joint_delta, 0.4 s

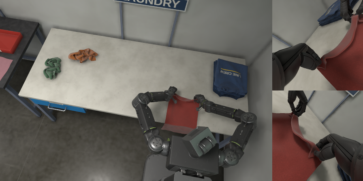R joints 87 34 -122 95 20 -31 88, 587 -94 874, 18 9 -98, 89 40 20, 1, tips 13 38 101, 19 50 105, 4 53 106, -11 45 102, -23 46 92. L joints 87 32 -122 87 27 -26 82, 617 98 873, 17 -8 -98, -89 41 -19, 0, tips 14 -39 101, 13 -52 106, 3 -48 106, -10 -43 103, -23 -45 92. Torso joints 761. Base. Camera -217 305 2467, 45 6 -89, 18 -98 2

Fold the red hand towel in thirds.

R436454558341445566512499t503520490i498484493m500489495r500499500 L441441547323459578511500t502481490i503520492m501508496r500499500l500499500 T503 B500500500
